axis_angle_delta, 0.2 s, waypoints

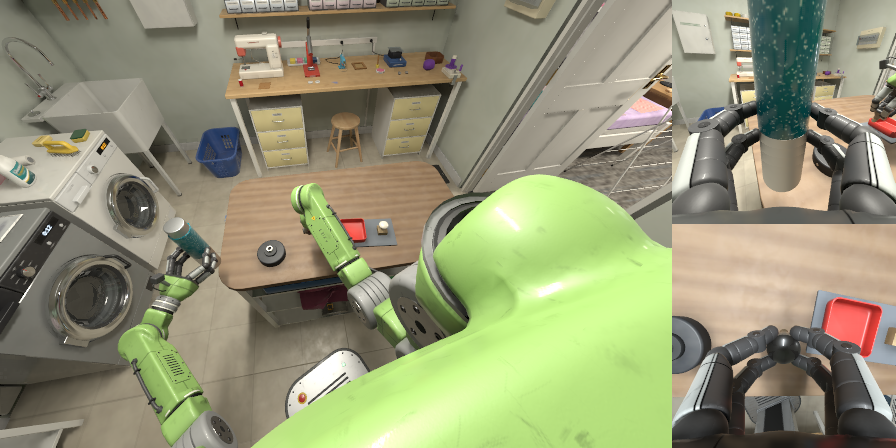R 539 -259 124, 24 -19 -95, -34 -93 10, 12, tips 20 -13 144, 18 14 145, -18 16 145, -18 -16 145. L 612 121 201, 70 -71 0, -71 -70 0, 50, tips 18 33 146, 18 -34 146, -18 -34 146, -18 33 146. Base. Head -34 54. Camera 95 -41 820, 48 -33 -81, -56 -83 0

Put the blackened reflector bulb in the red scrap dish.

right position: -1.1 -3.3 -0.1; rotation: -0.11 -0.33 -0.94 10.2; gripper: 0.0; thumb: -0.2 2.2 -1.3; index: 0.0 -3.5 -2.1; middle: 0.0 -3.5 -2.1; ring: 0.0 3.7 -2.2
left position: 0.0 0.0 0.1; rotation: -0.43 -0.81 -0.39 0.2; gripper: 3.6; thumb: 0.0 -2.7 -0.9; index: 0.1 4.1 -1.7; middle: 0.1 4.1 -1.7; ring: 0.1 -4.0 -1.4
base: 0.0 0.0 0.0
